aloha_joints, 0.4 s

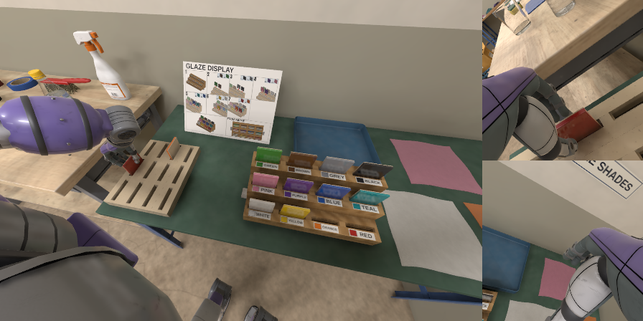R joints 131 52 -57 88 -102 109 -149, 502 -288 542, 0 0 -100, 100 0 0, 96, tips 15 -12 123, 21 106 124, 4 106 125, -13 107 122. L joints 117 98 -125 110 47 -85 131, 271 568 79, 0 0 -100, 29 -96 0, 32, tips 15 -23 124, 21 -70 125, 4 -70 125, -13 -70 122. Torso joints 464. Base. Head 28 52. Camera 137 35 545, 54 29 -79, 47 -88 0
[2.040, 1.710, -2.177, 1.928, 0.828, -1.485, 2.290, 0.33, 0.015, -0.023, 0.124, 0.021, -0.070, 0.125, 0.004, -0.070, 0.125, -0.013, -0.070, 0.122, 2.293, 0.899, -0.988, 1.537, -1.783, 1.895, -2.594, 1.00, 0.015, -0.012, 0.123, 0.021, 0.106, 0.124, 0.004, 0.106, 0.125, -0.013, 0.107, 0.122, 0.464, 0.000, 0.000, 0.000, 0.488, 0.908]

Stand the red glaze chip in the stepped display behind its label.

[2.041, 1.710, -2.176, 1.929, 0.828, -1.485, 2.290, 0.18, 0.015, -0.031, 0.124, 0.021, -0.063, 0.125, 0.004, -0.061, 0.125, -0.013, -0.061, 0.122, 2.293, 0.899, -0.988, 1.537, -1.783, 1.895, -2.594, 1.00, 0.015, -0.012, 0.123, 0.021, 0.106, 0.124, 0.004, 0.106, 0.125, -0.013, 0.107, 0.122, 0.464, 0.000, 0.000, 0.000, 0.485, 0.908]
